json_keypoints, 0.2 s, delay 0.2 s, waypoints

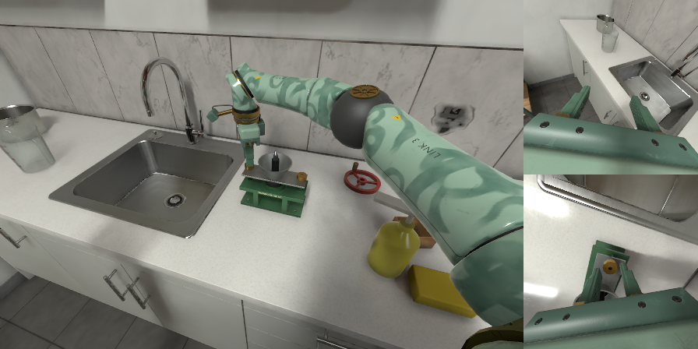R 644 -262 1027, 1 -2 -100, 97 -26 2, 33. L 545 287 1170, 86 7 -50, 9 -100 1, 72. Base. Head -28 38. Camera 138 -40 1400, 70 -37 -62, -46 -89 0
{"right": {"points": [642.3, -259.8, 1147.3, 618.0, -254.8, 1026.9, 669.5, -268.7, 1027.7]}, "left": {"points": [441.5, 278.1, 1229.9, 549.3, 241.1, 1170.6, 541.2, 332.4, 1169.8]}, "base": [0.0, 0.0, 0.000], "head": [-0.482, 0.665]}

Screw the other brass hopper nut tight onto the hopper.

{"right": {"points": [642.1, -261.6, 1124.6, 616.5, -262.6, 1004.4, 669.8, -263.4, 1004.8]}, "left": {"points": [441.4, 279.0, 1230.1, 548.7, 241.3, 1170.7, 541.5, 331.8, 1169.8]}, "base": [-0.2, -0.4, 0.000]}
